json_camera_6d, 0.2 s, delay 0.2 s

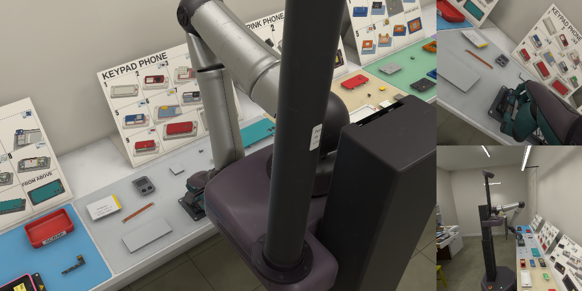R -48 160 1159, 0 73 68, -60 -54 59, 11, tips 18 29 107, 18 63 109, 6 45 62, -10 43 56, -22 42 51. Base. Camera 904, -2 -75 -66
{"arm": {"position": [-0.048, 0.160, 1.159], "rotation": [-0.798, 0.410, -0.441, -0.602, -0.541, 0.587], "gripper": 0.011, "thumb": [0.018, 0.029, 0.107], "index": [0.018, 0.063, 0.109], "middle": [0.006, 0.045, 0.062], "ring": [-0.010, 0.043, 0.056], "little": [-0.022, 0.042, 0.051]}, "base": [0.000, 0.000, 0.000]}

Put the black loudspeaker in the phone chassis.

{"arm": {"position": [-0.048, 0.161, 1.159], "rotation": [-0.798, 0.410, -0.441, -0.602, -0.541, 0.587], "gripper": 0.015, "thumb": [0.018, 0.025, 0.107], "index": [0.018, 0.066, 0.108], "middle": [0.006, 0.045, 0.063], "ring": [-0.011, 0.043, 0.056], "little": [-0.021, 0.042, 0.051]}, "base": [0.000, 0.000, 0.000]}
